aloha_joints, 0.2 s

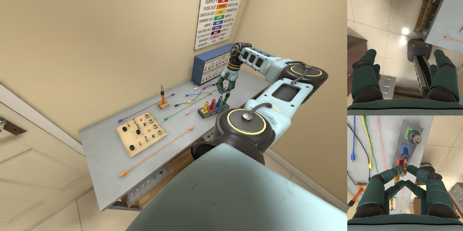R joints 82 111 -88 71 -80 89 -32, 220 -694 183, 2 12 -99, -99 15 0, 4, tips 18 -9 131, 19 11 131, -19 6 129, -19 -6 129. L joints 136 67 -115 117 -67 98 -41, 391 268 328, 0 0 -100, 0 -100 0, 112, tips 19 66 131, 19 -66 131, -19 -66 131, -19 66 131. Torso joints 723. Base. Head -52 50. Camera 100 -62 619, 40 -51 -76, -78 -62 0
[2.365, 1.162, -2.008, 2.051, -1.167, 1.703, -0.722, 1.00, 0.019, 0.066, 0.131, 0.019, -0.066, 0.131, -0.019, -0.066, 0.131, -0.019, 0.066, 0.131, 1.432, 1.935, -1.534, 1.238, -1.388, 1.557, -0.553, 0.03, 0.018, -0.009, 0.131, 0.019, 0.011, 0.131, -0.019, 0.006, 0.129, -0.019, -0.006, 0.129, 0.723, 0.000, 0.000, 0.000, -0.901, 0.864]

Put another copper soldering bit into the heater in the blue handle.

[2.365, 1.162, -2.008, 2.051, -1.167, 1.703, -0.722, 1.00, 0.019, 0.066, 0.131, 0.019, -0.066, 0.131, -0.019, -0.066, 0.131, -0.019, 0.066, 0.131, 1.429, 1.936, -1.558, 1.243, -1.378, 1.530, -0.555, 0.07, 0.018, -0.012, 0.131, 0.019, 0.014, 0.131, -0.019, 0.009, 0.129, -0.019, -0.009, 0.129, 0.723, 0.000, 0.000, 0.000, -0.899, 0.865]
